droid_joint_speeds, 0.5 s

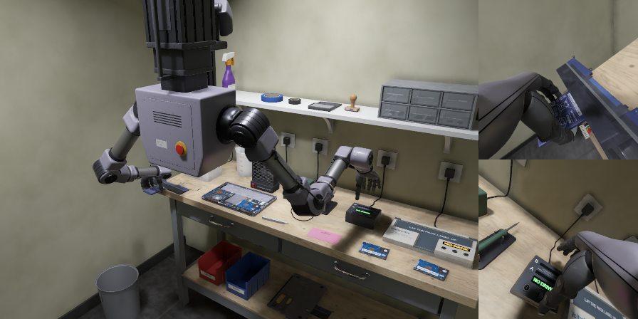R joints 23 24 88 24 -74 -1, 592 -425 140, 0 0 -100, 100 0 0, 96, tips 15 -12 123, 26 105 124, 5 106 125, -16 106 122, -40 102 103. L joints -24 37 101 -4 -75 104, 307 559 8, 9 -1 -100, -10 -100 0, 68, tips 15 -3 125, 24 -86 125, 5 -86 126, -14 -84 122, -36 -83 109. Torso joints 687. Base. Camera -863 -839 858, 75 55 -37, 58 -81 -2

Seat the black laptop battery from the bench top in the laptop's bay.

[0.00, 0.00, 0.00, 0.00, 0.00, 0.00, 0.00, 0.000, 0.000, 0.000, 0.000, 0.000, 0.000, 0.000, 0.000, 0.000, 0.000, 0.000, 0.000, 0.000, 0.000, 0.000, -0.01, 0.02, 0.03, 0.02, -0.02, 0.01, 0.50, 0.005, -0.069, -0.014, -0.004, 0.038, -0.006, 0.000, 0.020, -0.005, 0.000, 0.003, 0.000, 0.002, 0.008, 0.000, 0.000, 0.000, 0.000, 0.000]
